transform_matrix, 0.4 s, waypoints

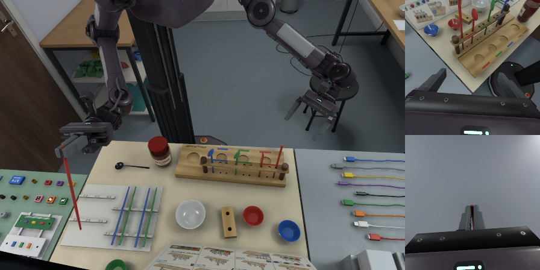R 182 -577 435, 47 -74 48, -85 -53 2, 5. L 541 -9 158, -24 -66 -71, -94 34 0, 110. Base. Camera 623 -640 831, -41 49 -77, 82 57 -9
right matrix: -0.240 -0.849 0.471 0.182 0.413 -0.529 -0.742 -0.577 0.879 0.017 0.477 0.435; gripper: 0.005
left matrix: -0.241 -0.940 -0.242 0.541 -0.667 0.341 -0.663 -0.009 0.705 0.001 -0.709 0.158; gripper: 0.110
base: 0.000 0.000 0.000

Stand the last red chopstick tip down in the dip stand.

right matrix: -0.384 -0.849 0.364 0.216 0.649 -0.528 -0.547 -0.519 0.657 0.026 0.753 0.505; gripper: 0.000
left matrix: -0.241 -0.940 -0.242 0.541 -0.667 0.341 -0.662 -0.008 0.705 0.002 -0.709 0.158
